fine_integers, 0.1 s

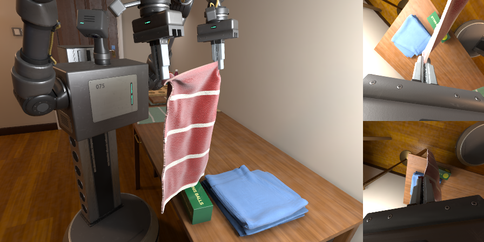R 528 -116 1252, 21 0 -98, -98 -4 -21, 3. L 528 119 1251, 21 0 -98, -96 -17 -20, 3. Base. Camera 879 -449 1353, -59 69 -41, 74 67 6
52814,-11574,125158,-21491,20740,-2256,318,52762,11931,125086,-22949,19313,-2386,282,0,0,0

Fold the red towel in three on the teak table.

52814,-11526,125243,-21525,20712,-2277,0,52707,11931,125106,-22987,19268,-2387,92,-2039,-98,1036
